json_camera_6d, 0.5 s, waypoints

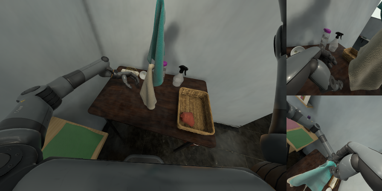R 54 -293 271, 0 60 80, -100 -8 6, 0, tips 18 42 122, 24 57 124, 6 57 123, -13 53 121. L -63 -78 671, 62 78 5, -69 58 -43, 47, tips 16 -15 123, 26 -78 124, 6 -79 124, -15 -79 121. Base. Head 3 53. Camera 1357, 0 -60 -80
{"right": {"position": [0.054, -0.293, 0.271], "rotation": [-0.097, 0.795, -0.599, -0.995, -0.075, 0.061], "gripper": 0.000, "thumb": [0.018, 0.042, 0.122], "index": [0.024, 0.057, 0.124], "middle": [0.006, 0.057, 0.123], "ring": [-0.013, 0.053, 0.121]}, "left": {"position": [-0.063, -0.078, 0.671], "rotation": [0.370, -0.229, -0.900, -0.694, 0.576, -0.432], "gripper": 0.047, "thumb": [0.016, -0.015, 0.123], "index": [0.026, -0.078, 0.124], "middle": [0.006, -0.079, 0.124], "ring": [-0.015, -0.079, 0.121]}, "base": [0.000, 0.000, 0.000], "head": [0.049, 0.921]}

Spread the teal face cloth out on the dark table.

{"right": {"position": [0.053, -0.292, 0.267], "rotation": [-0.096, 0.795, -0.600, -0.995, -0.075, 0.061], "gripper": 0.000, "thumb": [0.018, 0.049, 0.119], "index": [0.024, 0.051, 0.122], "middle": [0.006, 0.057, 0.123], "ring": [-0.013, 0.053, 0.121]}, "left": {"position": [-0.062, -0.077, 0.669], "rotation": [0.359, -0.229, -0.905, -0.701, 0.575, -0.423], "gripper": 0.048, "thumb": [0.017, -0.014, 0.123], "index": [0.026, -0.078, 0.124], "middle": [0.006, -0.078, 0.124], "ring": [-0.015, -0.079, 0.121]}, "base": [0.000, 0.000, 0.000], "head": [0.049, 0.920]}
